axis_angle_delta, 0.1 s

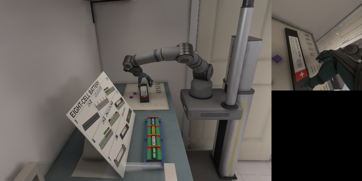R 424 16 945, -3 2 -100, -80 -59 1, 68, tips 13 -1 105, 18 80 106, 3 79 105. Base. Camera 373 1068 1389, 10 -91 -41, -100 -8 -6

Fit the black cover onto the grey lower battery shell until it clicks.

position: 0.4 -2.6 0.0; rotation: -0.07 -0.06 -1.00 12.0; gripper: 6.8; thumb: 0.0 0.0 0.0; index: 0.0 0.0 0.0; middle: 0.0 0.1 0.1
base: 0.0 0.0 0.0
